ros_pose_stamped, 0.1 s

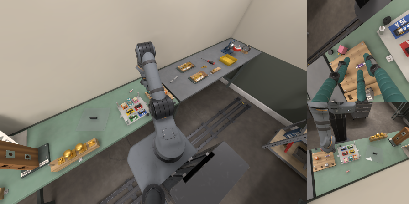R 489 -222 112, -32 -19 -93, -17 97 -14, 45. Base. Camera 0 129 885, 47 -32 -82, -56 -83 0
pose: {position: {x: 0.4894, y: -0.2218, z: 0.1124}, orientation: {x: 0.074, y: -0.979, z: 0.086, w: 0.168}}
gripper: {position: 0.0448}
base: {forward: 0.0000, left: 0.0000, turn_left: 0.000}

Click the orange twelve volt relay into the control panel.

pose: {position: {x: 0.4942, y: -0.2576, z: 0.1144}, orientation: {x: 0.086, y: -0.978, z: 0.149, w: 0.119}}
